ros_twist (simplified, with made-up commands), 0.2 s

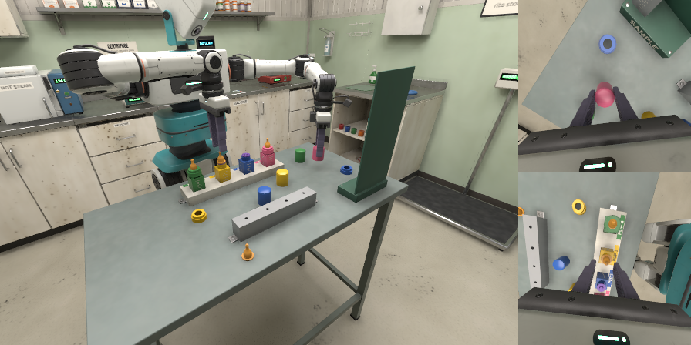R 336 -52 169, 1 0 -100, -99 12 -1, 41. L 481 315 78, 1 0 -100, 66 -75 1, 42. Base. Camera 1004 -438 485, -67 56 -49, 65 76 -3

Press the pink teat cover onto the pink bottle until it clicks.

right_twist: {linear: {x: 0.138, y: -0.063, z: 0.108}, angular: {x: 0.00, y: 0.00, z: -0.54}}
right_gripper: {position: 0.041}
left_twist: {linear: {x: -0.105, y: -0.139, z: 0.157}, angular: {x: 0.00, y: 0.00, z: 0.00}}
left_gripper: {position: 0.032}
cmd_vel: {linear: {x: 0.000, y: 0.000}, angular: {z: 0.00}}
